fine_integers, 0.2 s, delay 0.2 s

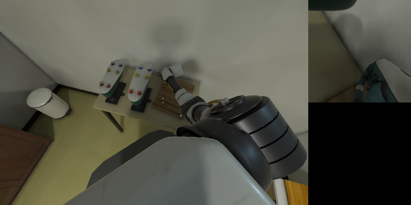R 516 -456 32, 0 0 -100, 94 -35 0, 2, tips 18 34 106, 18 58 108, 7 43 64, -10 41 57, -21 41 52. Base. Head -33 61. Camera 47 -40 785, 40 -26 -88, -54 -84 0
51627,-45629,3232,25807,17848,-12,243,1783,3351,10605,1831,5839,10756,678,4350,6409,-1017,4069,5725,-2139,4066,5171,0,0,0,-5756,10668

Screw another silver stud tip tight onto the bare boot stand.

51255,-42069,12843,22706,21766,72,0,1758,3803,10390,1916,5306,10524,678,4451,6330,-1005,4246,5596,-2099,4073,5145,2,0,0,-5754,10667
